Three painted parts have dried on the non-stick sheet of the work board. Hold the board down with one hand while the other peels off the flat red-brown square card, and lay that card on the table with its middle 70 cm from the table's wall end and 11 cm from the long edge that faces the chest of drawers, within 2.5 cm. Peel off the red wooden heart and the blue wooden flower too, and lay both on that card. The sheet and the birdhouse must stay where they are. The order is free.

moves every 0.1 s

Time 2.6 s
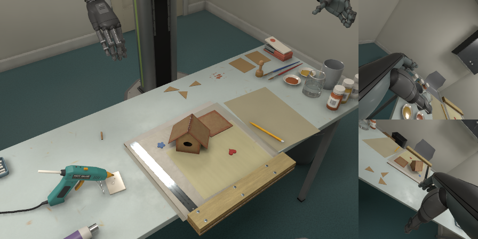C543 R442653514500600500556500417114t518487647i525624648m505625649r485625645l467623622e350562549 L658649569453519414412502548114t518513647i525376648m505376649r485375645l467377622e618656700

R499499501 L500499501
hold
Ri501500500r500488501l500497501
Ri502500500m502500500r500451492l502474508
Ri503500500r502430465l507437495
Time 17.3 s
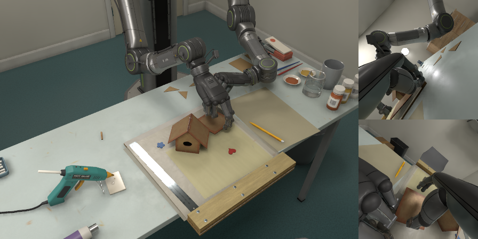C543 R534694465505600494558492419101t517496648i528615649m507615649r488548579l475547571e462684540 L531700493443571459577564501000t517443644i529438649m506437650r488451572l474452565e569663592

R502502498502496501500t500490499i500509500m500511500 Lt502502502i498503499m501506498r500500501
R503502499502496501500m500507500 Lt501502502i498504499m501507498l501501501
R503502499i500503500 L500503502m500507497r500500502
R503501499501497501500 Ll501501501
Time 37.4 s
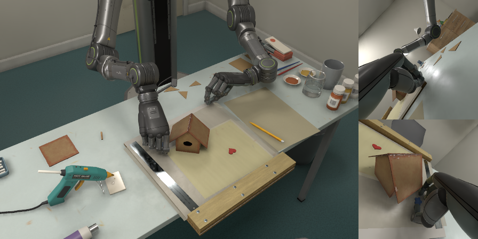C543 R486703438500600498528498404015t520532628i520580630m508551589r488548579l474547571e426674528 L531700493442570459577564501000t517443645i528437650m508436651r488451574l474453567e569663592

Ri501495500
Rt500502500i500495500
Rt500501500i500495500
Rt500497499i500498499
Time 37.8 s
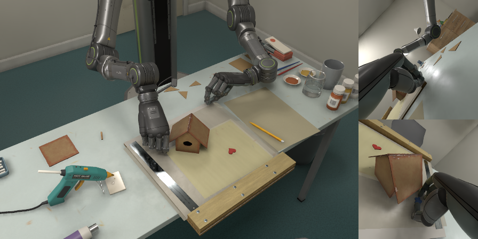C543 R486703438500600498528498404009t521536629i521574630m508551589r488548579l474547571e426674528 L531700493442570459577564501000t517443645i528437650m508436651r488451574l474453567e569663592

Rt500502498i501496498m500500498r500500498l501500498
Rt501504498i501495498m500499496r500500496l501500497
hold
Rm500500496r500500496l501500497
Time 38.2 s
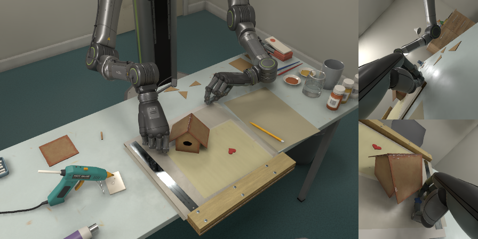C543 R486703438500600498528498404009t521535628i521573630m508551585r488548576l475547568e426674528 L531700493442570459577564501000t517443645i528437650m508436651r488451574l474453567e569663592

R500497500m500500496r500500497l501501497
R500494500m500500496r500500497
R500489501i501495498m500500496r500501497l500500497
R500485501
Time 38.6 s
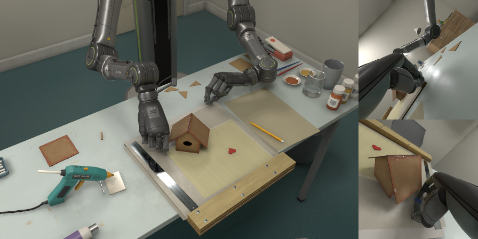C543 R486702438500600498528498404009t521535628i521573630m508551581r488548572l475548565e426674527 L531700493442570459577564501000t517443645i528437650m508436651r488451574l474453567e569663592

R500486501m500501497r500501497l500501498
R500490501t500503499i500497499m500502499r500502498l500501499
Rm500501500r500501500l500501500
Rm500500502l500500501
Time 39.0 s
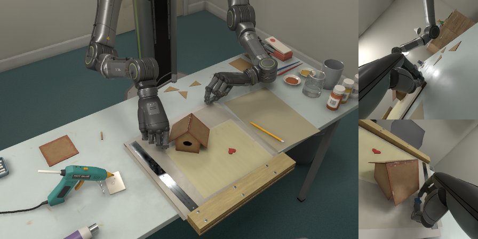C543 R486699438500600498528498404010t521535628i521573630m508553579r488550570l474548563e426672526 L531700493442570459577564501000t517443645i528437650m508436651r488451574l474453567e569663592

Rr500500502l500500502
hold
hold
R494495501497500499500
R485492501494500498500
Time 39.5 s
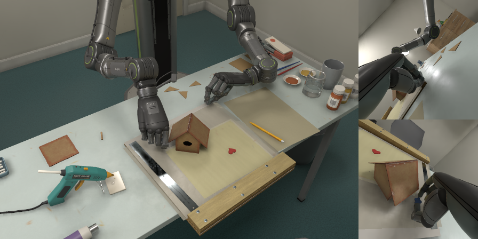C543 R485698438501600497528497404009t521535628i521573630m508552580r489550572l474548565e425672526 L531700493442570459577564501000t517443645i528437650m508436651r488451574l474453567e569663592

R469488502488500498500
R454485503483500497500
R441485503478500497500
R433487504476500498500
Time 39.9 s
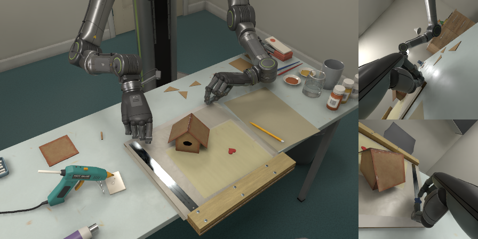C543 R471694437503598479528479406009t521535628i521573630m508552580r489550572l474548565e409672532 L531700493442570459577564501000t517443645i528437650m508436651r488451574l474453567e569663592

R430491504476500500500
R428493504478500501500i501496498
R427496502485500503500t500504498r499500499l501500499
R426498500494500504500t500505498i501495498m500501499r499500498
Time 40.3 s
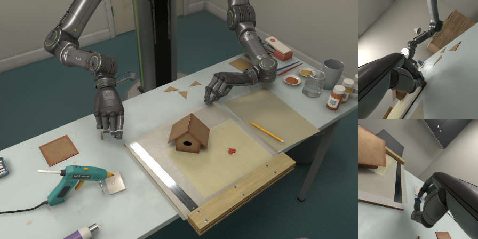C543 R448692437502591459528460413009t521535628i521573630m508552580r488549571l474548565e384667544 L531700493442570458577564501000t517443645i528437650m508436651r488451574l474453567e569663592

R426500498505501504500m500501498l500500498
R427503496514501503500t500504498i500496498l500500499
R428507495521501502500
R430511494524500501500m500499501r500500501l501500501
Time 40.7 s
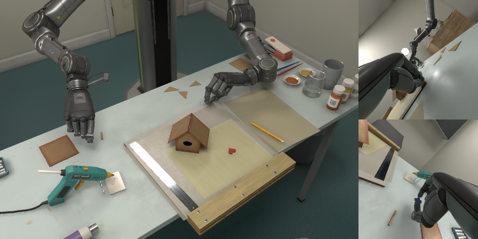C543 R425694436498596472529474408010t520535628i521573630m508553578r488549570l474548563e368651545 L531700493442570458577564501000t517443645i528437650m508436651r488451574l474453567e569662592

R437516494524500500500t501503499m500499502
R446520495521500498500i501496498
R462521497517500498500t501504498i501495498
R475520499512500498500m500501499r500500499
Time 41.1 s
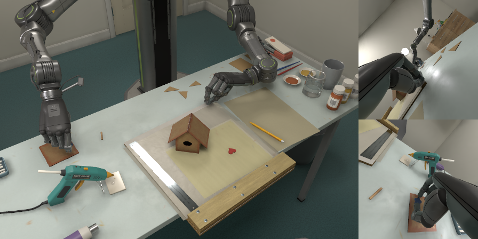C543 R409701435500600494529495404009t521535629i521573630m508552580r488549571l474548564e366642541 L531700493443571458577564501000t517443645i528437650m508436651r488451574l474453567e569663592

R487515500t500505498m500501498r500501498l500500499 L500503502
R494510501l500500498
R498505501t500504498m500500498
Ri500496498m500499500l501500500
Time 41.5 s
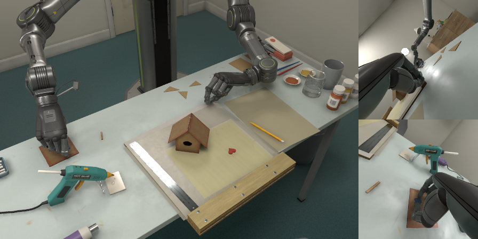C543 R407705436501600499529498404010t521535628i521573630m508553578r488550569l474548563e367643540 L531700493442571459577564501000t517443645i528437650m508436651r488451574l474453567e569663592

Rm500500501r500500501l501500501
Rm500500502r500499502l501500502
Ri501496498m500500502
hold
Rt500502499i500497499
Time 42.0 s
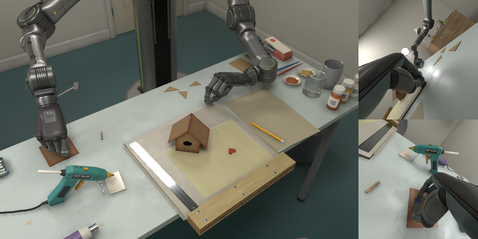C543 R407705435501600498529498404009t521535628i521573630m508552580r488549571l475548564e367643540 L531700493442570459577564501000t517443645i528437650m508436651r488451574l474453567e569663592

Rt500501500i500499500
Rt500499500i500501500m500500499
hold
Rt500498500i500502500
